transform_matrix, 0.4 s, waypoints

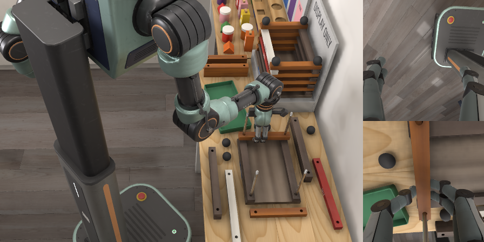R 420 -254 860, -2 -2 -100, -64 -77 3, 17, tips 0 -18 145, 12 17 146, -12 17 146. L -1 301 706, 0 0 -100, 0 -100 0, 126, tips 0 75 145, 12 -74 147, -12 -74 147. Base. Camera -398 -762 2044, 43 47 -77, 75 -66 1
right matrix: 0.766 -0.643 -0.019 0.420 -0.643 -0.766 -0.022 -0.254 0.000 0.029 -1.000 0.860; gripper: 0.017; thumb: 0.000 -0.018 0.145; index: 0.012 0.017 0.146; middle: -0.012 0.017 0.146
left matrix: 1.000 0.000 -0.001 -0.001 0.000 -1.000 0.001 0.301 -0.001 -0.001 -1.000 0.706; gripper: 0.126; thumb: 0.000 0.075 0.145; index: 0.012 -0.074 0.147; middle: -0.012 -0.074 0.147
base: 0.000 0.000 0.000

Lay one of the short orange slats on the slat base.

right matrix: 0.766 -0.643 -0.014 0.420 -0.643 -0.766 -0.022 -0.254 0.003 0.026 -1.000 0.850; gripper: 0.003; thumb: 0.000 0.012 0.129; index: 0.012 -0.007 0.136; middle: -0.012 -0.006 0.135
left matrix: 1.000 0.000 -0.001 -0.001 0.000 -1.000 0.001 0.300 -0.001 -0.001 -1.000 0.707
